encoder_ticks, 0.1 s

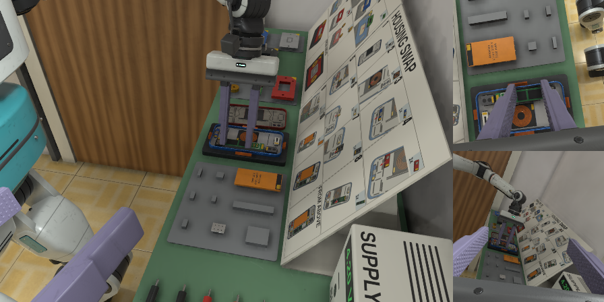R joints 15 48 19 115 -52 76 -59, 402 -205 303, 24 97 -7, 93 -21 29, 128. L joints 92 58 -97 100 -74 72 -51, 468 220 38, 0 -33 -94, -100 0 0, 39. Torso joints 281. Camera 564 -354 533, -15 73 -67, 98 20 0
2222,2600,2261,3359,1451,2913,1382,128,3100,2703,940,3184,1200,2866,1467,39,281

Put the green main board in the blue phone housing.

2222,2600,2261,3359,1451,2913,1382,128,3100,2700,940,3184,1199,2864,1470,37,281
